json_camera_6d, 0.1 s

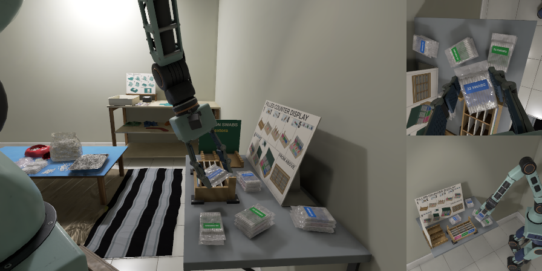R 35 101 547, 40 88 25, -83 46 -32, 56. Base. Camera 400, 3 -96 -28
{"arm": {"position": [0.035, 0.101, 0.547], "rotation": [0.399, 0.081, -0.913, -0.827, 0.463, -0.320], "gripper": 0.056}, "base": [0.000, 0.000, 0.000]}

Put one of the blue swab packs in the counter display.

{"arm": {"position": [0.041, 0.065, 0.580], "rotation": [0.508, -0.141, -0.850, -0.608, 0.640, -0.470], "gripper": 0.054}, "base": [0.000, 0.000, 0.000]}
